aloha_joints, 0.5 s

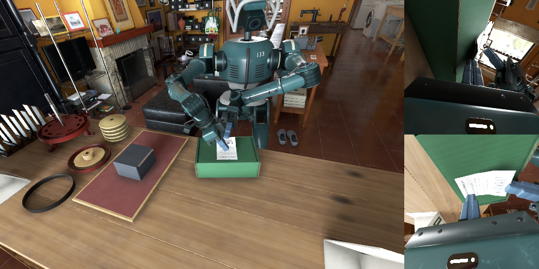R joints 86 21 -73 52 -76 87 -64, 605 -96 970, -4 49 -87, -100 -8 0, 0. L joints 96 2 -115 105 -163 81 28, 512 -93 950, 92 -21 -34, 35 0 94, 0. Torso joints 348. Base. Camera 1176 -79 1450, -80 -14 -59, -13 99 -6
[1.678, 0.036, -1.999, 1.840, -2.837, 1.411, 0.489, 0.00, 1.493, 0.375, -1.274, 0.909, -1.322, 1.515, -1.123, 0.00, 0.348, 0.000, 0.000, 0.000]

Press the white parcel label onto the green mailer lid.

[1.676, 0.034, -1.999, 1.837, -2.835, 1.409, 0.488, 0.00, 1.438, 0.374, -1.281, 0.898, -1.332, 1.469, -1.157, 0.00, 0.348, 0.000, 0.000, 0.000]
